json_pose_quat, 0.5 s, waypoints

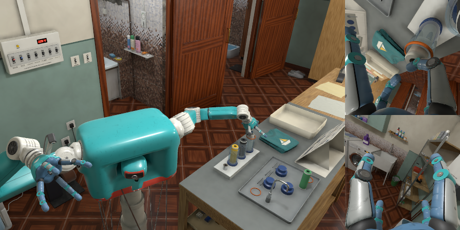R 413 -291 1446, 90 44 -7, 39 -86 -33, 126, tips 0 -73 123, 72 0 123, 0 72 123, -72 0 123. L -64 839 1000, -4 61 -79, 14 -78 -61, 18, tips 0 18 112, 96 0 109, 0 -14 111, -94 0 111. Base. Camera 1012 -295 1996, -76 39 -52, 45 89 2
{"right": {"position": [0.413, -0.291, 1.446], "rotation": [0.263, -0.731, -0.043, -0.629], "gripper": 0.126, "thumb": [0.000, -0.073, 0.123], "index": [0.072, 0.000, 0.123], "middle": [0.000, 0.072, 0.123], "ring": [-0.072, 0.000, 0.123]}, "left": {"position": [-0.064, 0.839, 1.000], "rotation": [0.322, -0.944, -0.073, -0.004], "gripper": 0.018, "thumb": [0.000, 0.018, 0.112], "index": [0.096, 0.000, 0.109], "middle": [0.000, -0.014, 0.111], "ring": [-0.094, 0.000, 0.111]}, "base": [0.000, 0.000, 0.000]}

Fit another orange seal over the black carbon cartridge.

{"right": {"position": [0.413, -0.291, 1.447]}, "left": {"position": [-0.064, 0.839, 1.035], "rotation": [0.323, -0.944, -0.072, -0.004], "gripper": 0.015, "thumb": [0.000, 0.014, 0.112], "index": [0.097, 0.000, 0.108], "ring": [-0.096, 0.000, 0.108]}}
